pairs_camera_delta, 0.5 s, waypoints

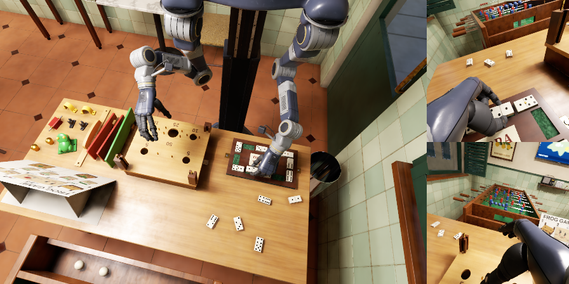R -182 -55 864, 36 71 60, -31 70 -64, 96, tips 15 -12 123, 21 106 124, 4 106 125, -13 107 122, -28 104 102. L 168 119 1041, -42 36 84, 22 -85 47, 11, tips 15 -27 124, 16 -61 125, 6 -45 62, -10 -42 56, -22 -42 51. Base. Camera 1789, 2 -48 -88

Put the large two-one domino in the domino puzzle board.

R: position x=+0 y=+1 z=+0 | L: position x=+0 y=+1 z=+1 rotation rx=+0.1 ry=+0.2 rz=-0.1 grip=-11 thumb thumb_x=+1 thumb_y=-18 thumb_z=-5 index index_x=+2 index_y=+17 index_z=-6 middle middle_x=+0 middle_y=+0 middle_z=+0 ring ring_x=+0 ring_y=+1 ring_z=+0 little little_x=+1 little_y=+1 little_z=+0 | base forward=+0 left=+1 turn_left=+0.0
